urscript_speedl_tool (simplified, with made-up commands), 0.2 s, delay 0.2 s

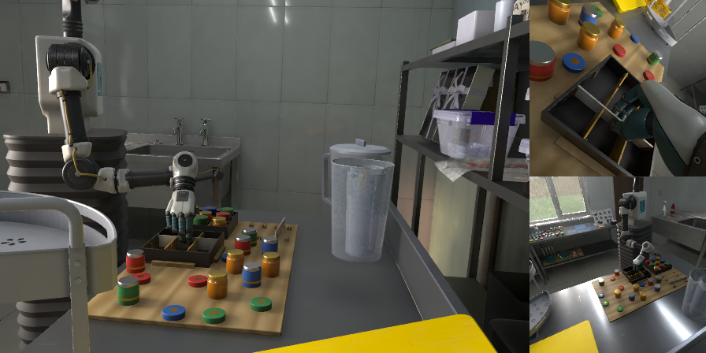R -204 410 1230, 4 100 -3, 4 -4 -100, 0, tips 16 40 124, 21 55 125, 5 53 124, -10 40 66, -22 39 59. Base. Camera 1253, 1 18 98, 100 -3 0

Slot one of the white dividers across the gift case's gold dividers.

speedl(in_tool([0.000, 0.000, -0.043, 0.00, 0.00, 0.00]), a=5)
rq_move(238)
set_thumb([0.000, -0.010, 0.002])
set_index([0.000, 0.011, 0.001])
set_middle([0.000, 0.011, 0.001])
set_ring([0.000, 0.000, 0.000])
set_little([0.000, 0.000, 0.000])
set_base([0.000, 0.000, 0.00])
